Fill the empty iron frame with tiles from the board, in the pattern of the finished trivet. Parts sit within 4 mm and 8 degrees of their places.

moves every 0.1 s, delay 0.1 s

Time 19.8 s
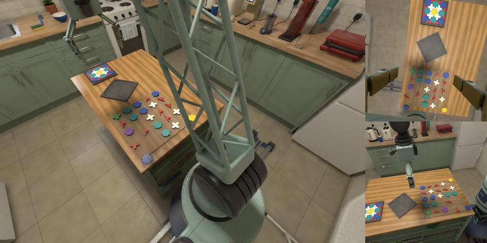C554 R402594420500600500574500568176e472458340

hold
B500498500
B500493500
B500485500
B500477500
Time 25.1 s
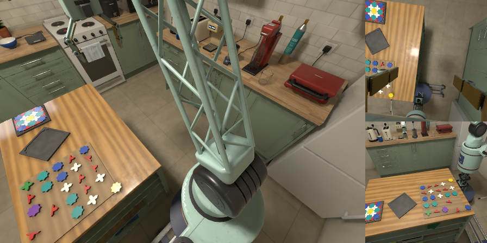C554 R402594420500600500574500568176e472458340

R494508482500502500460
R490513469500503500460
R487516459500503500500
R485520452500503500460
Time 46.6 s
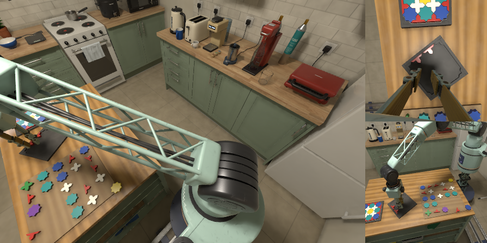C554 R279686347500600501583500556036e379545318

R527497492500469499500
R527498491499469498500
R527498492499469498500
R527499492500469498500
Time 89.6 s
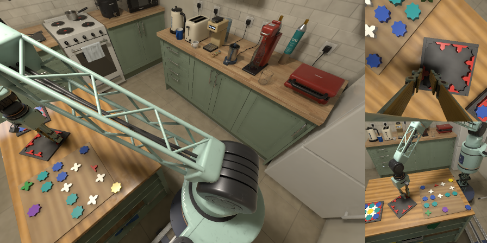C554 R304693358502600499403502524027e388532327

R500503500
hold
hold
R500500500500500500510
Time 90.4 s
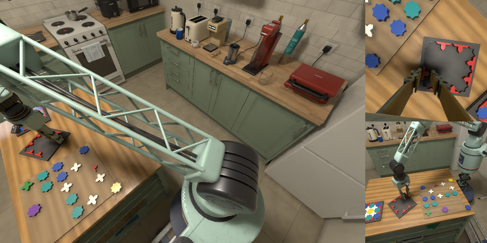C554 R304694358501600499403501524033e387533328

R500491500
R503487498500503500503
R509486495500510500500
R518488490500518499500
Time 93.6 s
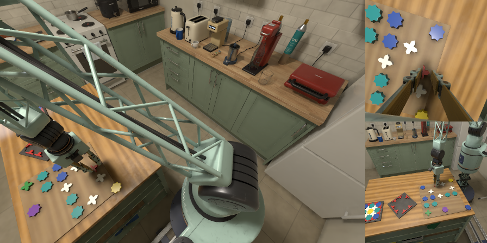C554 R376693315500600500562500578036e406494307

R500505500
hold
hold
R500499500500500500480
hold
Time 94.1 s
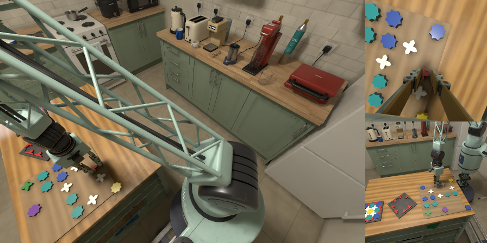C554 R376695316500600500562500578036e405495308

R500500500
hold
hold
hold
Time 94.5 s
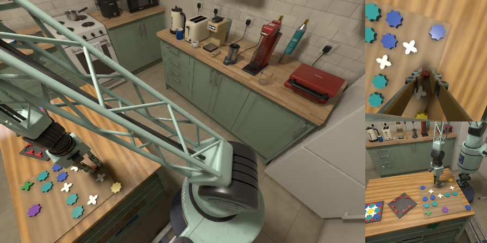C554 R376694316500600500562500578027e405495308

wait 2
R500494500
R499487501
R494484502500494500500
R486487505500486500500
R476491509500478499500
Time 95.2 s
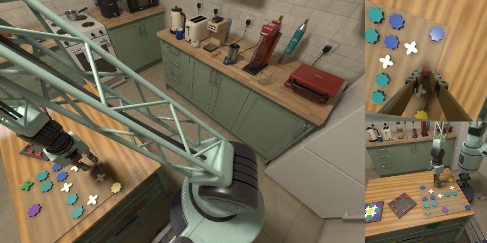C554 R374689316499600500558500582027e408492307

R468492512500473499500
R462494514500471500500
R459495515500470501500
R457496516500470502500
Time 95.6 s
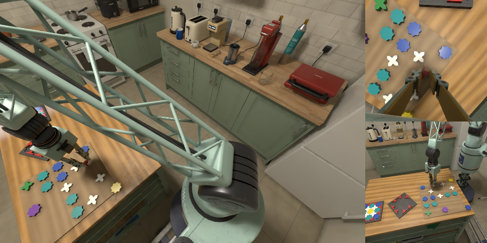C554 R363687321502600500527500596027e407493309

R457497516500470502500
R457499515500471502500
R457499515501471502500
R457499516501470502500
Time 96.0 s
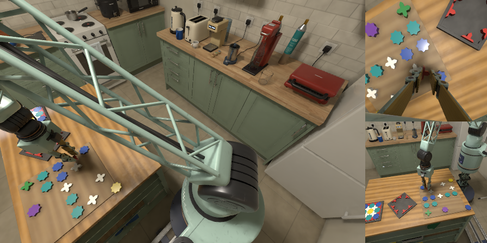C554 R345685327502600499484501599027e402499311

R457500516500470502500
R457501516500470502500
R458502516500471502500
R459502516501471503500
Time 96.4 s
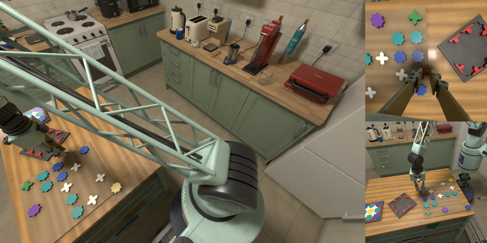C554 R327685334502600499443502582027e397508314

R460503515501470503500
R465503513500470503500
R469504511500471502500
R475504509500476502500
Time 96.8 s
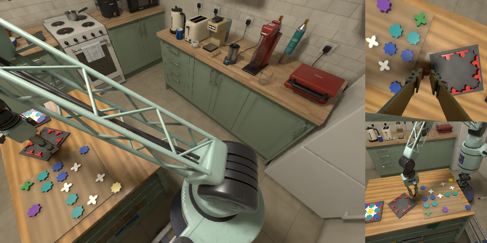C554 R311686340502600499414502550027e391519317

R479505507501481502500
R485506506501489502500
R490506504
R495507502500499501500
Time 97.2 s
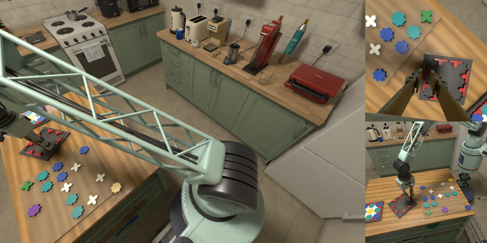C554 R302688343501600499403501524027e387527318

R498506500
R500505500
R500503500
hold
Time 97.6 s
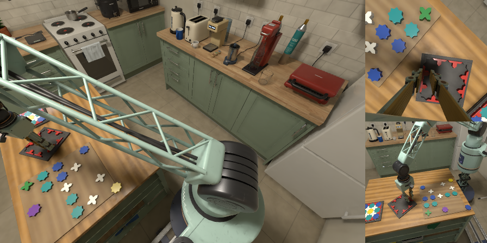C554 R301690344501600499403501523027e386529318

hold
hold
R501501500500500501500
R501502500500500502500
R500505500
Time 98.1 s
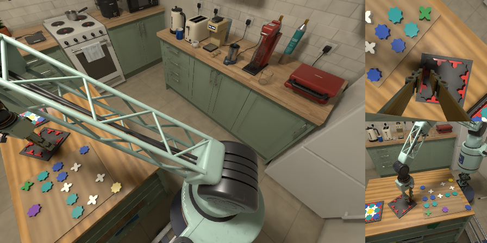C554 R301691344500600499403500523027e386529318

R500508500
R500509500
R500507500
hold
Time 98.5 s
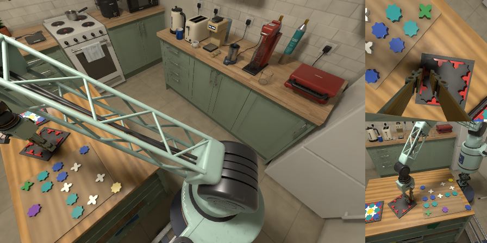C554 R301694344499600499403499523027e386530319

hold
hold
R500500500500500500510
R500500500500500500506
hold
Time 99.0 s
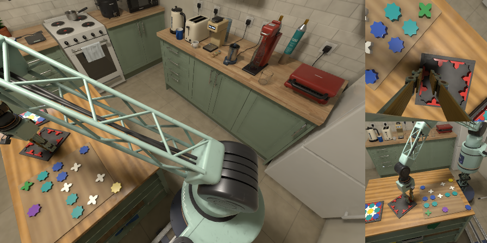C554 R301694344499600499403499523027e386530319

hold
hold
R500495500
R501489499500500500515
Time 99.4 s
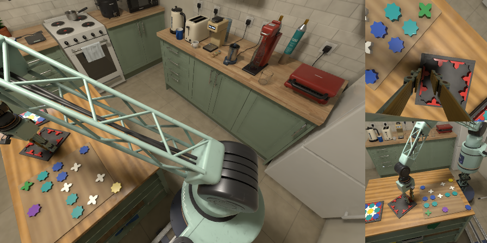C554 R301694344499600499403499523033e386530319

R506484497
R513484493500501500500
R524486486
R534489480500501499500
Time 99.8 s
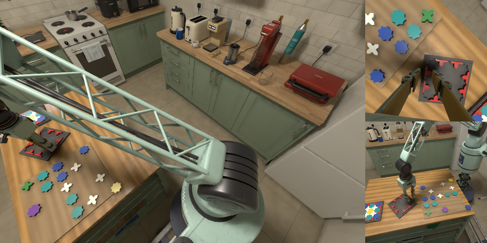C554 R304688342498600499403498524047e388525318

R541492477
R544494475500501498500
R546497474
R545499474499501498500
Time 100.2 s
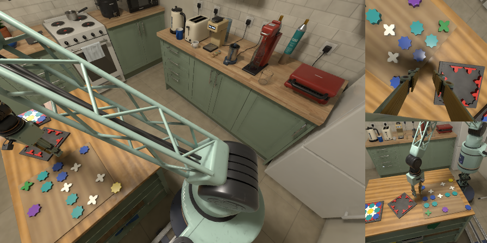C554 R321685332497600500403497525048e395511313

R544502475499502498500
R541503477499502497500
R537505479
R531506482499501497500
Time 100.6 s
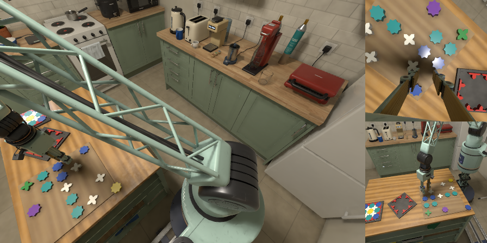C554 R339686322498600500404498527048e400501307

R525508485
R519508489
R512508494
R506507497
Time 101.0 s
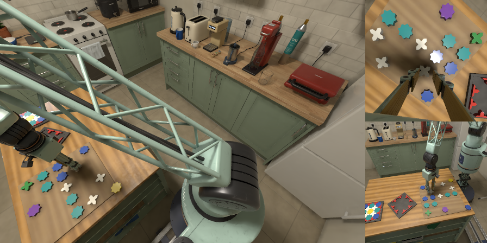C554 R349689316499600500404499528048e401499304

R502505499500501499500
hold
hold
hold
